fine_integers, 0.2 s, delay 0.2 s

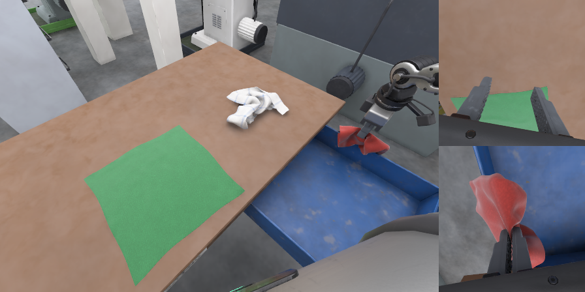R 356 -563 874, 3 -8 -100, -43 90 -8, 4. L 351 290 1033, 0 0 -100, 100 0 0, 55. Base. Head -19 52. Camera 111 -24 1331, 58 -20 -79, -32 -95 0
35596,-56292,87363,-6993,30484,-1264,395,35122,29014,103311,-22163,-22225,31,5511,0,0,0,-3302,9092

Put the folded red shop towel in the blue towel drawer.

33019,-51097,82294,-6915,30194,-2547,537,35116,29018,103312,-22165,-22225,26,5510,-3,0,0,-3290,9083
